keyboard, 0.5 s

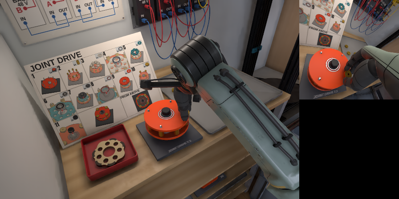R 62 388 422, -1 100 0, 16 0 99, 19, tips 19 37 148, 31 74 150, 8 75 150, -13 52 67. Base. Camera 504, -7 62 78, 99 11 0

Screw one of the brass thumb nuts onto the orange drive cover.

> s1 e7 x3 thumb -2 -11 3 index 1 6 2 middle 0 6 3
